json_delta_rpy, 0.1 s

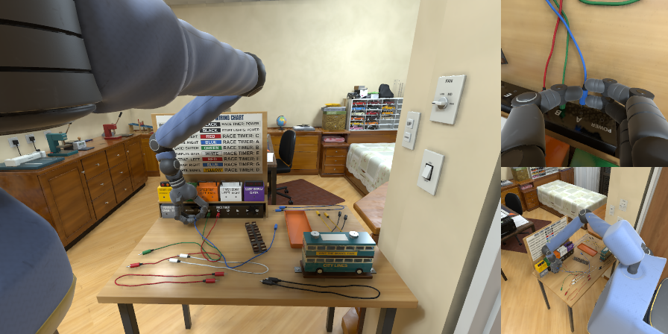R 772 -217 30, 6 -28 -96, 1 96 -28, 3, tips 0 -14 159, 15 10 160, -15 12 161. Base. Camera -122 -425 556, 95 -4 -31, -5 -100 -2

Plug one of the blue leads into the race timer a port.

{"arm": {"position": {"x": 2.5, "y": -0.2, "z": -1.3}, "rotation": {"roll": 0.0, "pitch": 0.1, "yaw": -0.1}, "grip": 0.00, "index": {"index_x": 0.0, "index_y": -1.0, "index_z": -0.5}}}
